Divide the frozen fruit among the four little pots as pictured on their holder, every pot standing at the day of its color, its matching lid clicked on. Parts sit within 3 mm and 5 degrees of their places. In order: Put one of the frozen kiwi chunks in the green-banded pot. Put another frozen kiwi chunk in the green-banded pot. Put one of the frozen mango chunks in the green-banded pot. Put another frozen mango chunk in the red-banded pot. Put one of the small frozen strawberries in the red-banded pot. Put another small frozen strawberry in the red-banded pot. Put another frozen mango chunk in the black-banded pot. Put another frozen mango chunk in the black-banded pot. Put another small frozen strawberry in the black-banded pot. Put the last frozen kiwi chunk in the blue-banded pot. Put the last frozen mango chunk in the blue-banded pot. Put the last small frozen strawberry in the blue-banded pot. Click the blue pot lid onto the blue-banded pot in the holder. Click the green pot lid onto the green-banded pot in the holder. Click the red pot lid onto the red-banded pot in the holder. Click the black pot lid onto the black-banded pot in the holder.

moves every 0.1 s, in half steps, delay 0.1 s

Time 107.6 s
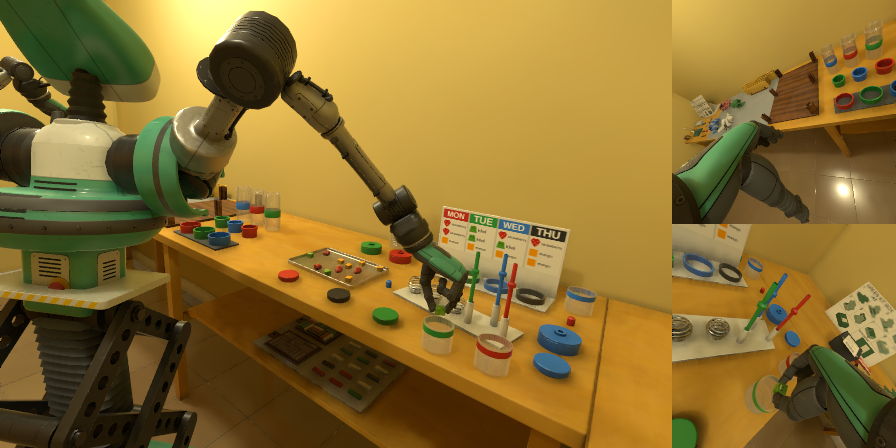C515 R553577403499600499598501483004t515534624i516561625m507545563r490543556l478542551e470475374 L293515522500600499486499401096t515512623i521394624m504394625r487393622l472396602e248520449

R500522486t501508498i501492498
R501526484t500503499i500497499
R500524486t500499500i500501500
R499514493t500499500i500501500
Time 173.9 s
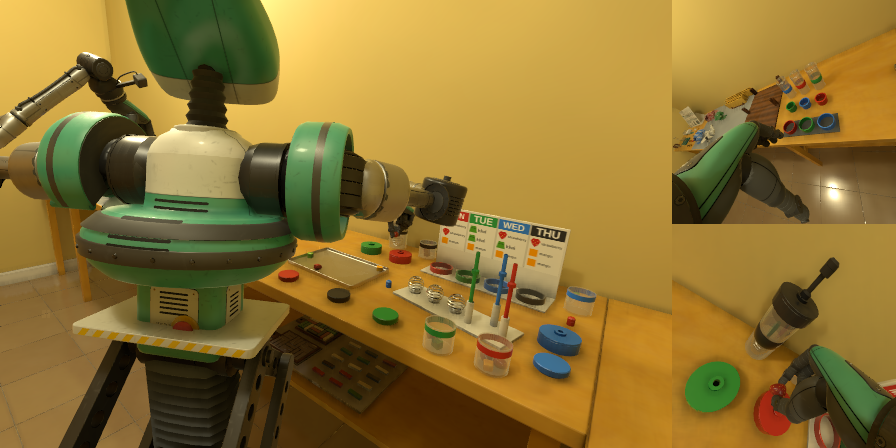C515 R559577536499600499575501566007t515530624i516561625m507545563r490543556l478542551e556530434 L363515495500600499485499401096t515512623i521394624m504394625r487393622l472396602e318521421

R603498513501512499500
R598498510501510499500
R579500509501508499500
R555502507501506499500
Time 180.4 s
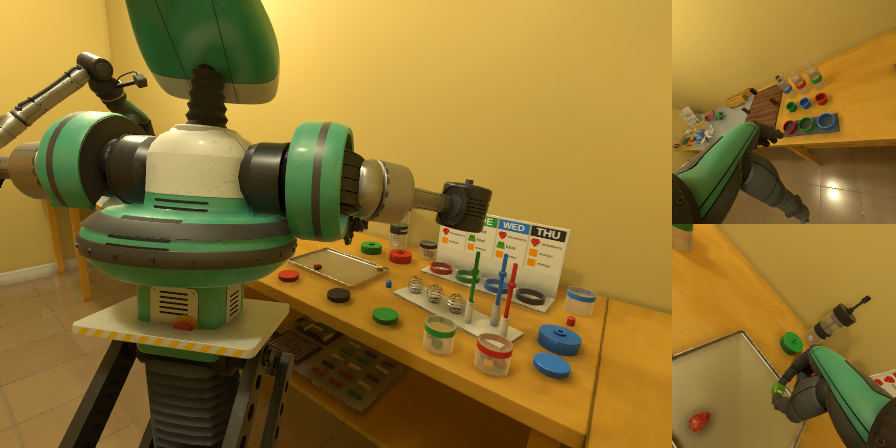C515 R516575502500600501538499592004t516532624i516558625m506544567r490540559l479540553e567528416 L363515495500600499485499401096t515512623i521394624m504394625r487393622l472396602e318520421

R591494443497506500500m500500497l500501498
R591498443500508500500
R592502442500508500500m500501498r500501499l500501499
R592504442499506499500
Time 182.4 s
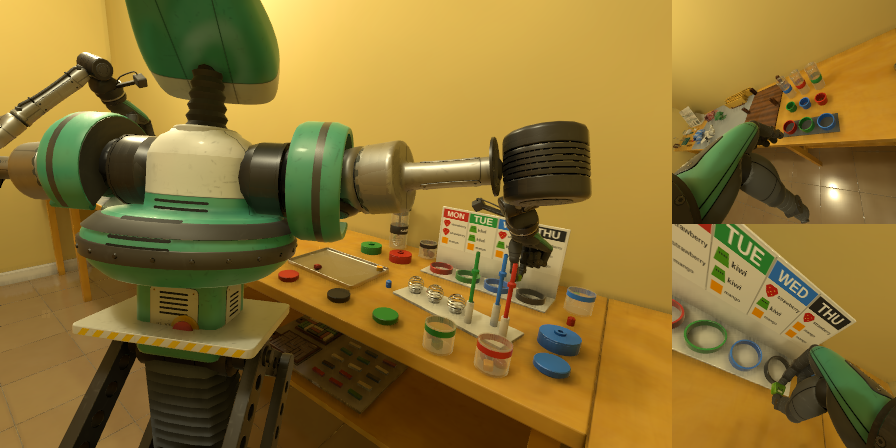C515 R621577448499600500583501556004t516532624i516558625m506545563r490542556l478541551e565505361 L363515495500600499485499401096t515512623i521394624m504394625r487393622l472396602e318520421

R606500482500528497500
R606500487500524497500
R602502497500520500500
R593504506500516500500
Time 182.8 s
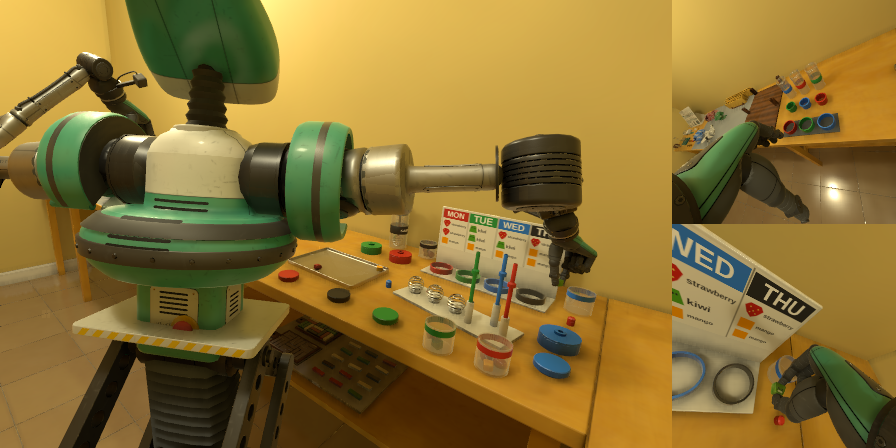C515 R644578445499600500592501539004t516532624i516558625m506545563r490542556l478541551e569509371 L363515495500600499485499401096t515512623i521394624m504394625r487393622l472396602e318520421

R576504511
R555504513500504497500
R528502509
hold
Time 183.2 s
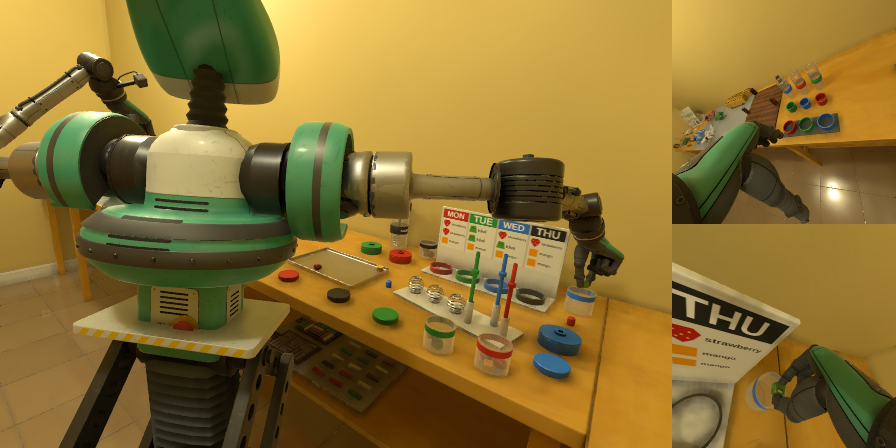C515 R656579447499600500594501535004t516532624i516558625m506545563r490542556l478541551e572515380 L363515495500600499485499401096t515512623i521394624m504394625r487393622l472396602e318521421

hold
hold
R504514493t501508498i501493498r500501500
R508528486t500503499i500497499
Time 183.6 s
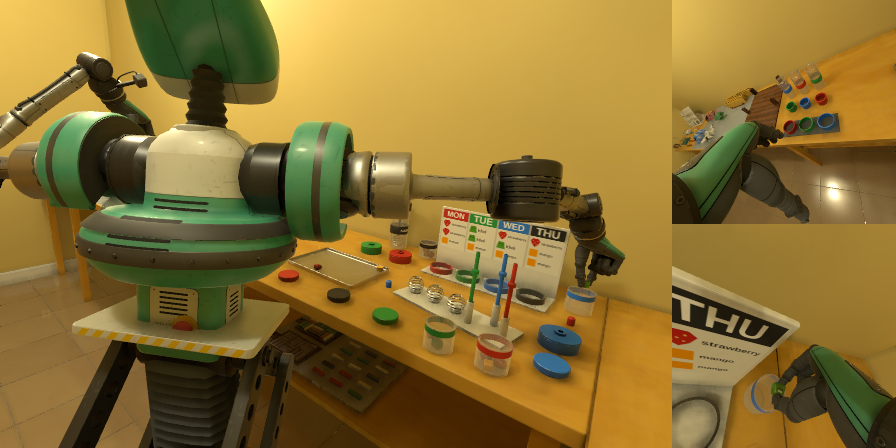C515 R656580447500600500594500535005t516532624i516559625m506545563r490542556l478541551e572516381 L363515495500600499485499401096t515512623i521394624m504394625r487393622l472396602e318520421

R507522490t500499500i500501500r500499500
Ri500501500r500499500
Rt500498500i500502500
R496494501t500501500i500499500
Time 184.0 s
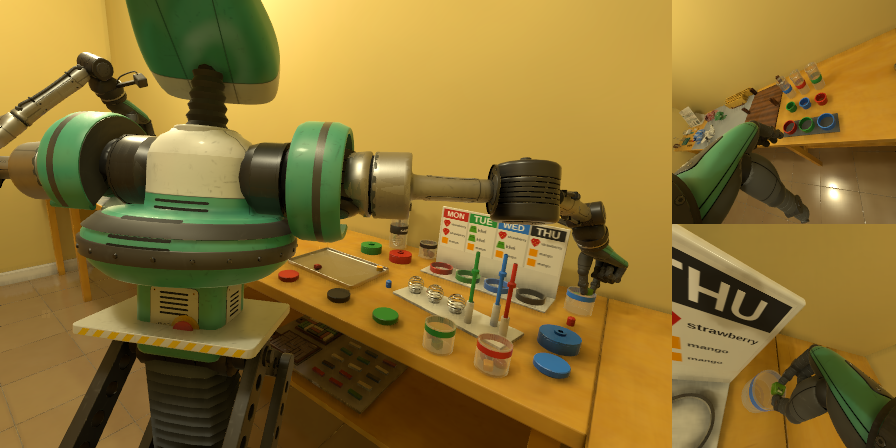C515 R657583445500600500594500535008t515530624i516561626m506545563r490542556l478541551e572516382 L363515495500600499485499401096t515512623i521394624m504394625r487393622l472396602e318520421

R484482504499502499500t500497500i499502500
R467472507499506499500t500492500i499509500m500499504r500500503l500499501
R435480514500508500500t500491500i500510500r500499504l501498505
R408492521500512500500t500494500m500499508r500501505l500499504e490482456
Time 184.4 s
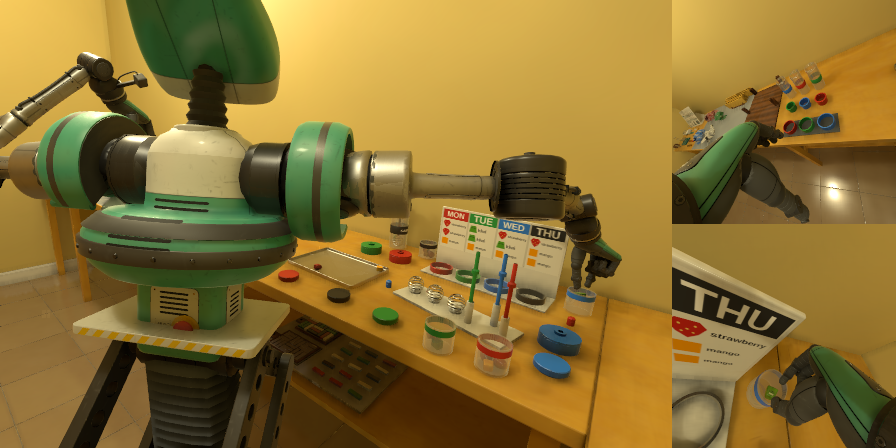C515 R650579447500600500595500532017t515524624i515568626m506544565r490541559l478540553e571512376 L363515495500600499485499401096t515512623i521394624m504394625r487393622l472396602e318520421

R395498525499514501500t500498500r500499505l500499503
R392500528500514503500m500500506r500499504l500500502
R392504528500512503500m500499503r500498504
R394502530500512500500m500500502r500500502l501500502
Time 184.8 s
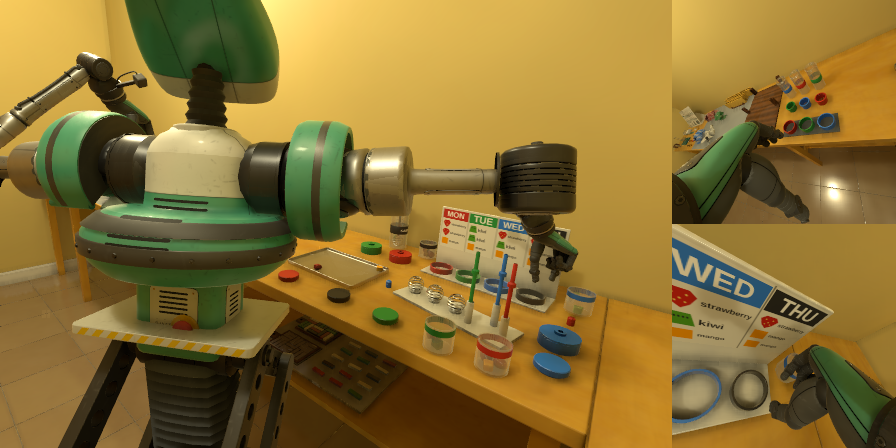C515 R627578453500600500598500522020t515522624i515571626m506543572r490540564l478540557e569510370 L363515495500600499485499401096t515512623i521394624m504394625r487393622l472396602e318520421

R394502532499514501500m500500502r500500502
R394502535499514501500l500500502
R395502540499514501500l500500502
R397502541500514503500
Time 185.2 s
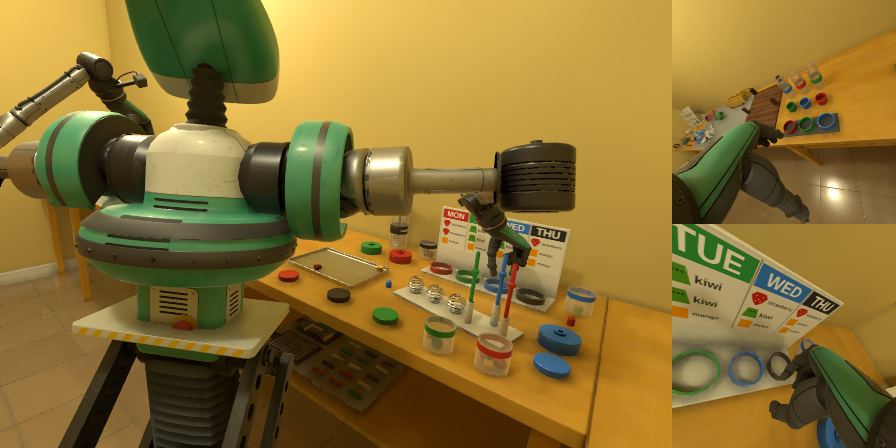C515 R604578460501600500599499512020t515522624i515571626m506543574r490540566l478539559e570511373 L363515495500600499485499401096t515512623i521394624m504394625r487393622l472396602e318520421

R400502544500514503500
R400502547499514501500
R401502548500514500500
R404500551500514500500
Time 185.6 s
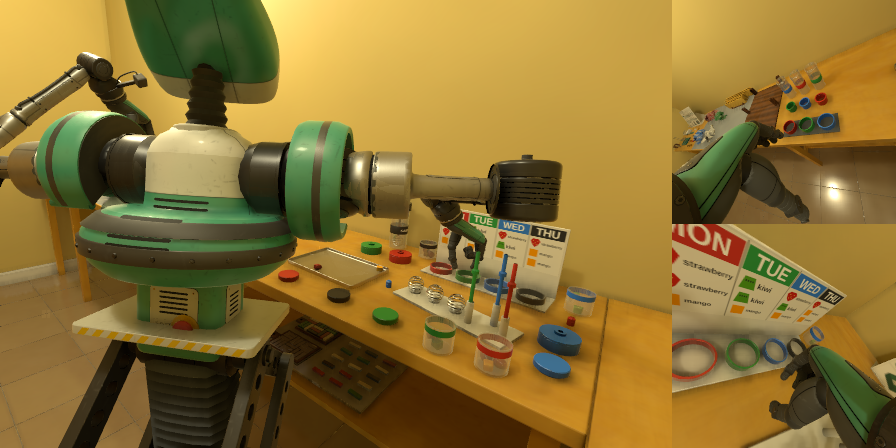C515 R585578469501600500600499502020t515522624i515571626m506543574r490540566l478539559e572515382 L363515495500600499485499401096t515512623i521394624m504394625r487393622l472396602e318520421

R404500554499514501500
R405502555499514501500e490538595
R408502558500512500500
R409498562500512500500
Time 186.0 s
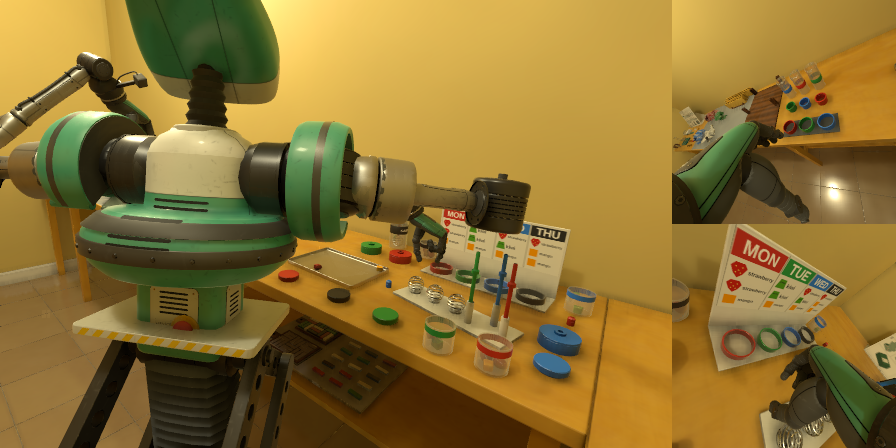C515 R562578482501600500600499491020t515522624i515571626m506543574r490540566l478539559e570526406 L363515495500600499485499401096t515512623i521394624m504394625r487393622l472396602e318521421

R408502561500514503500e465520600
R411504561500514503500e459490600
R419510558500512500500e458480590
R432518548500512500500e456486578
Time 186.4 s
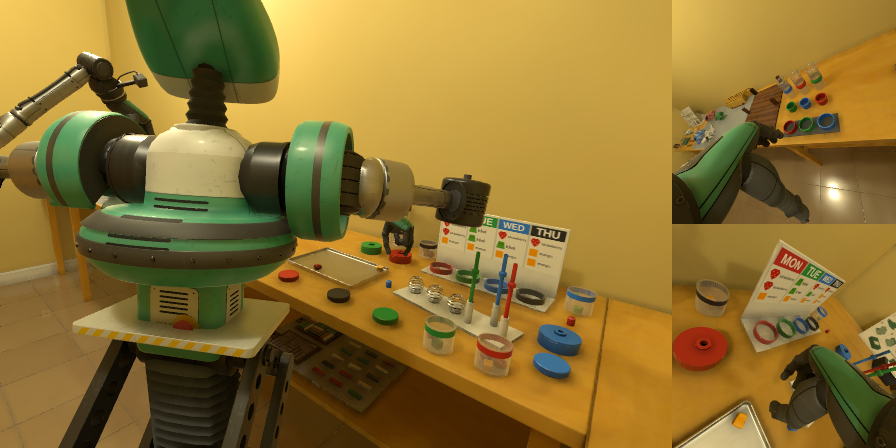C515 R543579495501600500598499481020t515522624i515571626m506543574r490540566l478539559e561526427 L363515495500600499485499401096t515512623i521394624m504394625r487393622l472396602e318520421

R453534530e469496548
R477542514e483496525
R493530504
hold
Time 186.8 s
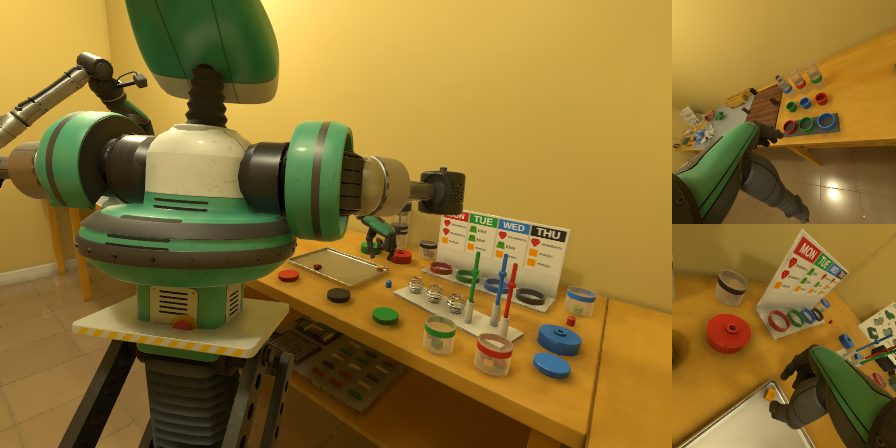C515 R536586500501600499597499477020t515522624i515571626m506543574r490540566l478539559e557526435 L363515495500600499485499401096t515512623i521394624m504394625r487393622l472396602e318520421

hold
hold
R500514500t500503500i500496500e499496501
R501528499t500505500i500495500e497492506
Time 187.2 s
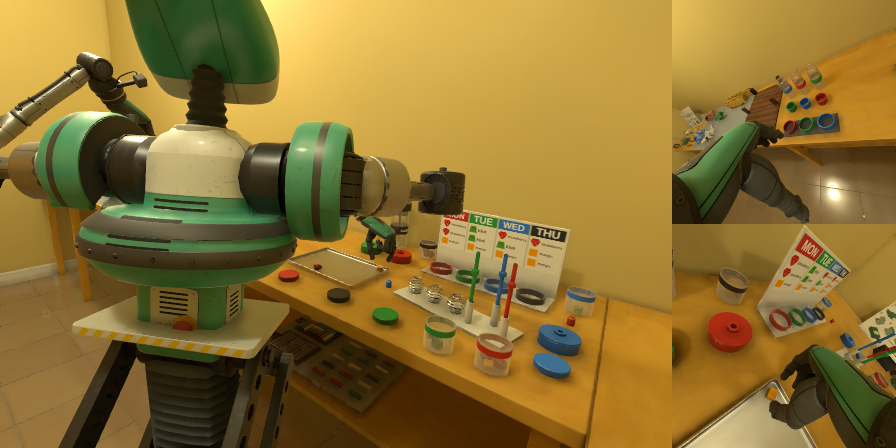C515 R536588500500600500597500478020t515522624i516571626m506543574r490540566l478539559e557525435 L363515495500600499485499401096t515512623i521394624m504394625r487393622l472396602e318520421

R500532500
R499528499i500496499
R499518499t500507499i500491498m500500498r500501498l501500498
Rt500503500i500494500m500501500r500501500l501500500
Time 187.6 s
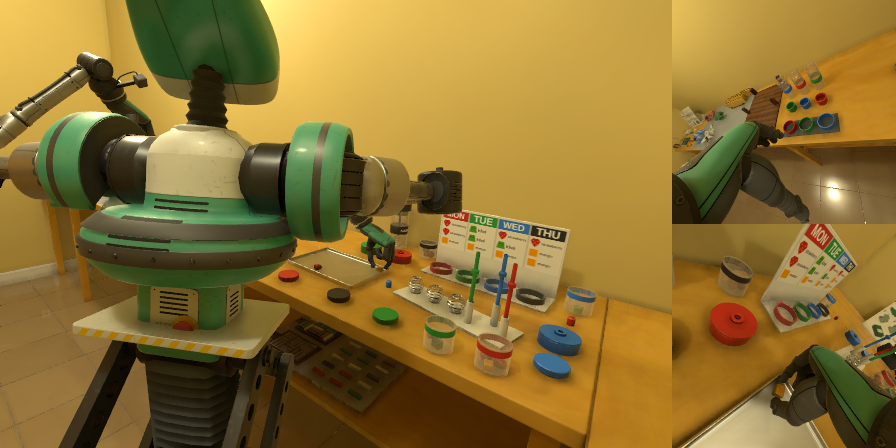C515 R536594500500600500597500478011t515528624i516564625m506543574r490540566l478539559e556526436 L363515495500600499485499401096t515512623i521394624m504394625r487393622l472396602e318521421

Rt500503500i500497500r500500501
Rt500499500i500501500r500500501
Rt500504499i500497499m500500499r500500499
Rt500508498i501493498m500500497r500500497l500500497
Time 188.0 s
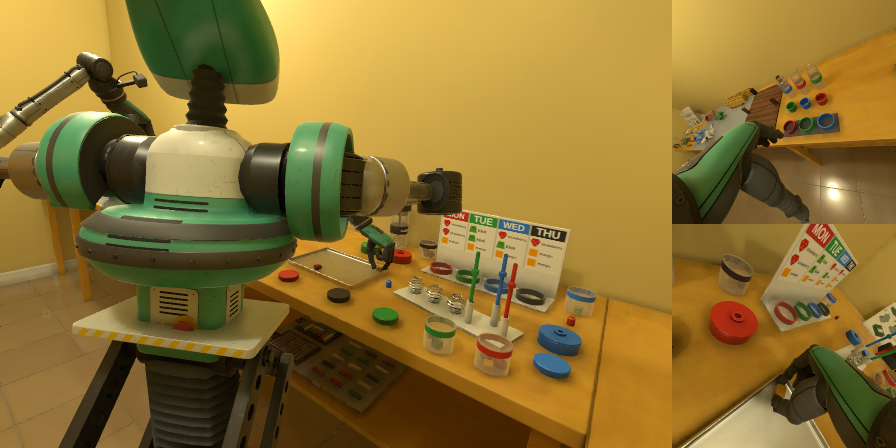C515 R536594500500600500597500478008t515530624i516562625m506544574r490540566l479539559e556526436 L363515495500600499485499401096t515512623i521394624m504394625r487393622l472396602e318520421

Rt501511497i502490497
Rm500500497r500500497
Ri501491497m500500497r500500497l501500498
Rm500500497l501501498
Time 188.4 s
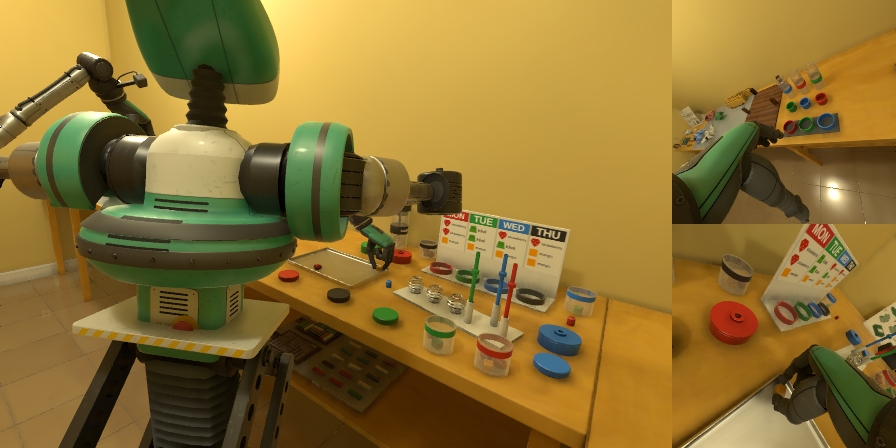C515 R536594500500600500597500478005t515532623i516560625m507544570r490540562l479540556e556526436 L363515495500600499485499401096t515512623i521394624m504394625r487393622l472396602e318520421

R503496500m500500497r500500497l501501498
R511478494500498500500m500500497r500500497l500500498
R524456487500496500500
R550444476500494500500m500500497r500501497l500500498
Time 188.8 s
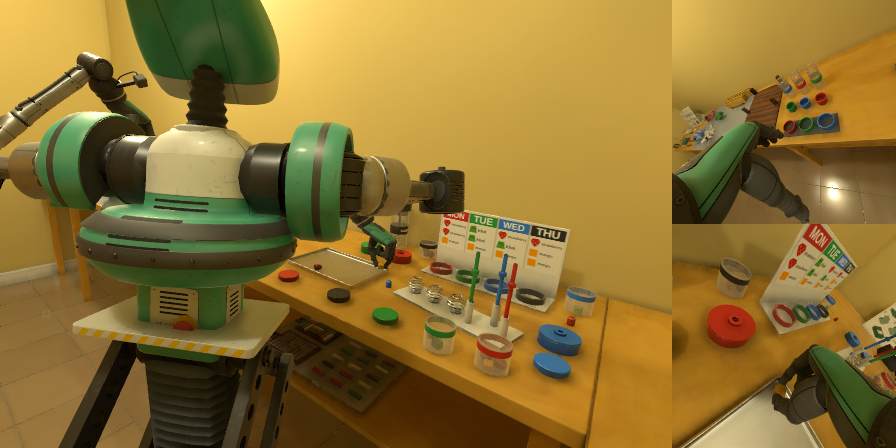C515 R539589498500600500598500479005t516532623i516560625m507544567r490540559l479540554e558524433 L363515495500600499485499401096t515512623i521394624m504394625r487393622l472396602e318521421

R571444466500492500500
R582450458500490500500m500500497l500501498
R586458453500490500500
R589468451500492500500m500501498r499501499l500501499
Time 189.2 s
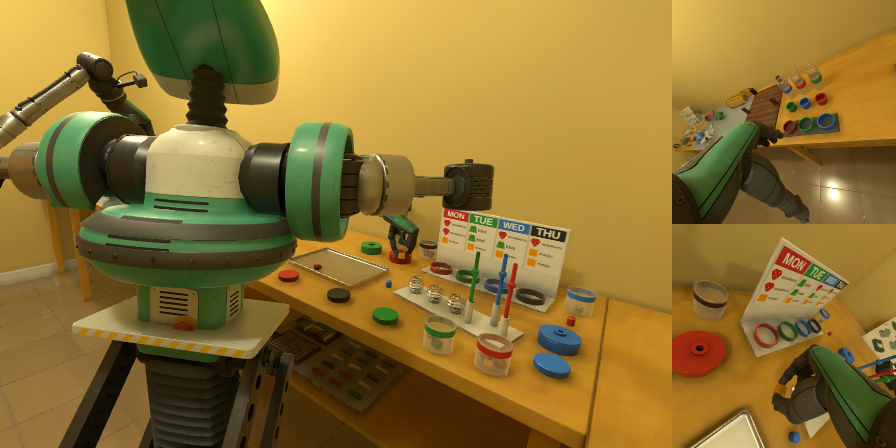C515 R556578490500600500599500486005t516532623i516560625m507544563r490541557l479541552e567519417 L363515495500600499485499401096t515512623i521394624m504394625r487393622l472396602e318521421

R591474449500494500500
R592482445500496500500
R592488445500496500500r500502499
R591492443499494499500
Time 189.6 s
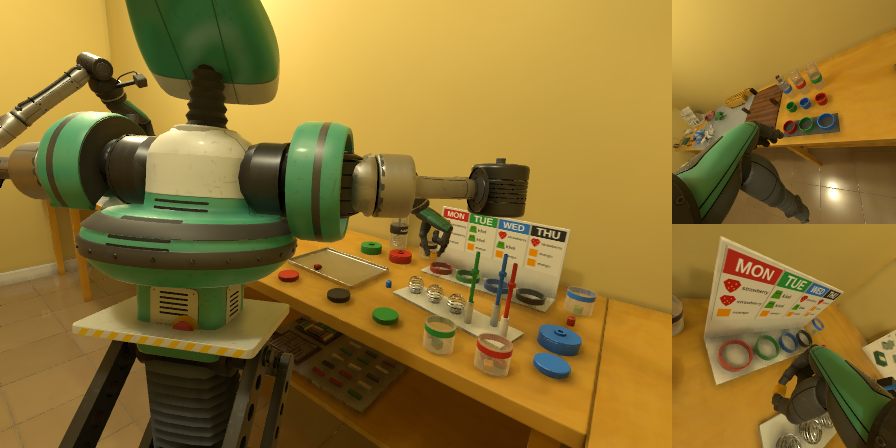C515 R576574478499600500599501490006t516532623i516560625m507545562r490542556l478541551e572518398 L363515495500600499485499401096t515512623i521394624m504394625r487393622l472396602e318521421

R591494443499494499500
R592494445500494500500
R593494446501494499500
R593496446501494499500
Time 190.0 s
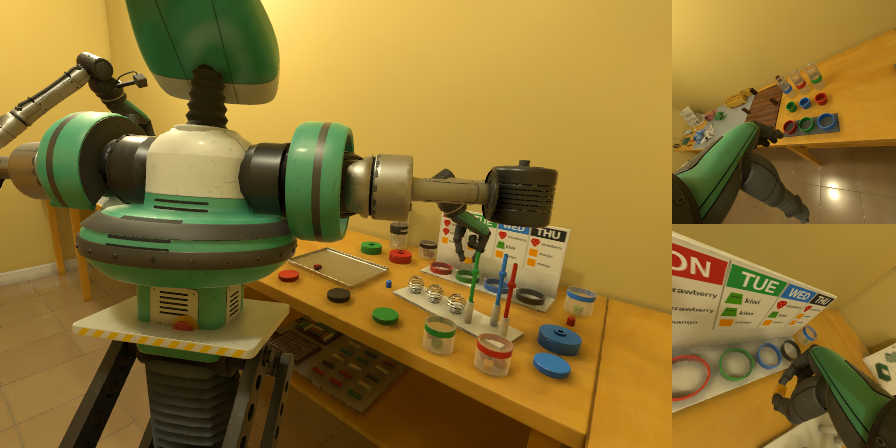C515 R596573466500600500600500495006t516532623i516560625m507545562r490543556l478541551e572517381 L363515495500600499485499401096t515512623i521394624m504394625r487393622l472396602e318521421

R593498446500492500500
R593500449500492500500e492502455
R595502453501490499500e493508462
R596504458500490497500
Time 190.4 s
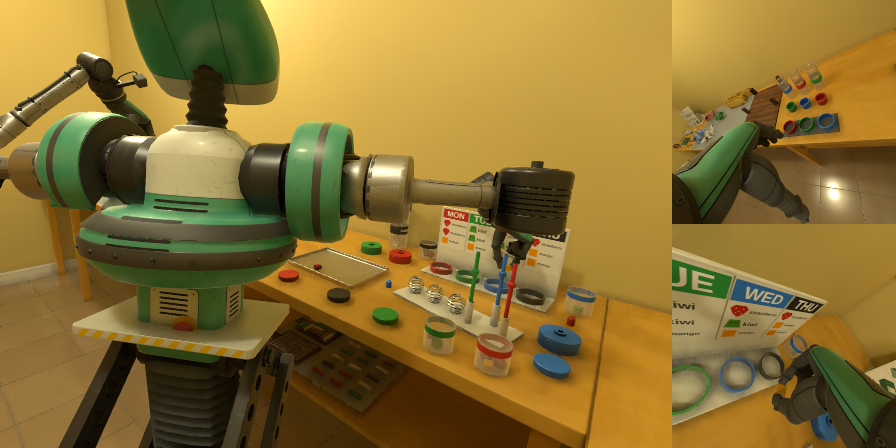C515 R614573457499600500600501500006t516532623i516560625m507545562r490543556l478541551e570517373 L363515495500600499485499401096t515512623i521394624m504394625r487393622l472396602e318521421

R599506463499488499500
R602512472500486500500
R603512482501484499500
R598512490501484499500
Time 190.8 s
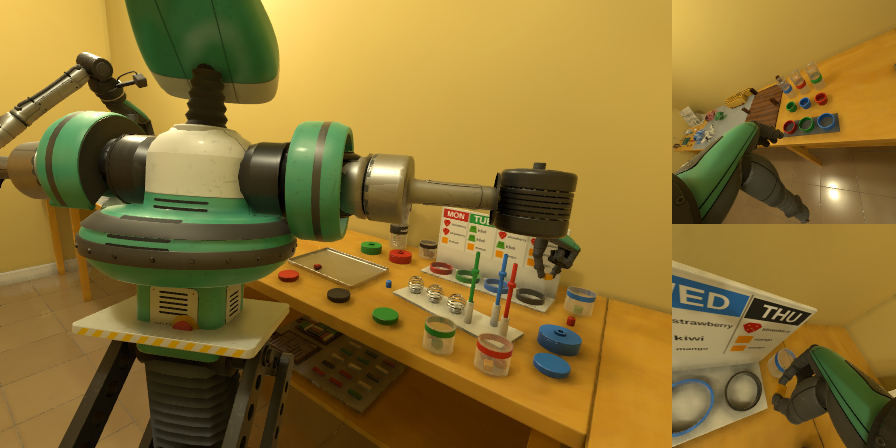C515 R639575449499600499599501512006t516532623i516560625m507545562r490543556l478541551e570517372 L363515495500600499485499401096t515512623i521394624m504394625r487393622l472396602e318520421

R588510497501484499500
R571508500501486499500
R554506500499490499500
R530504501
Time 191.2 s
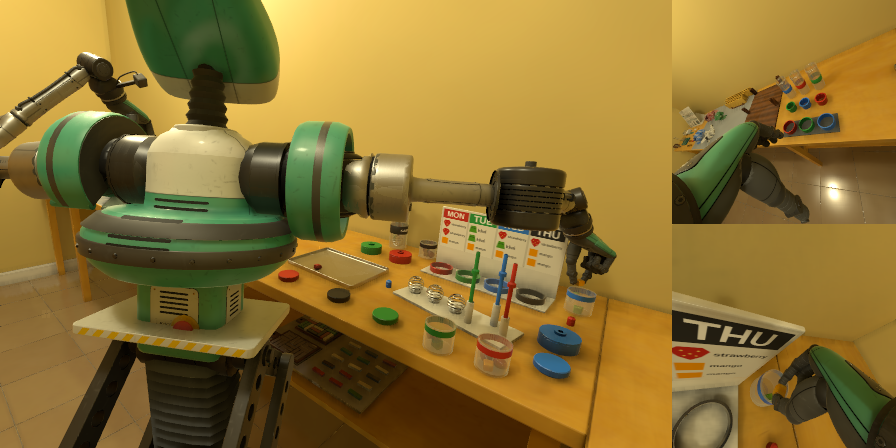C515 R655577448499600499598501522006t516532623i516560625m507545562r490543556l478541551e572518381 L363515495500600499485499401096t515512623i521394624m504394625r487393622l472396602e318520421

R510502504501498499500
hold
hold
R501506504
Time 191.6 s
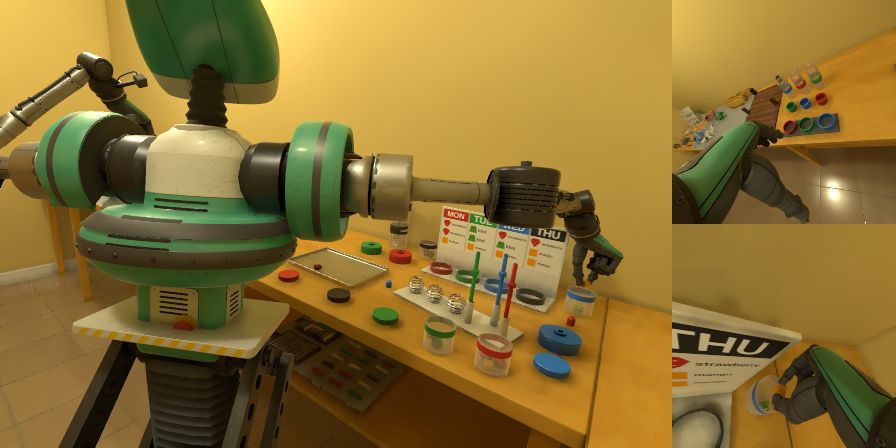C515 R656578448500600500597500523006t516532623i516560625m507545562r490543556l478541551e572518383 L363515495500600499485499401096t515512623i521394624m504394625r487393622l472396602e318520421

R506516508t500507499i501493498
R508518511t500502499i500498499
R507516510499500499500t500499500i500501500
R504510504t500499500i500501500
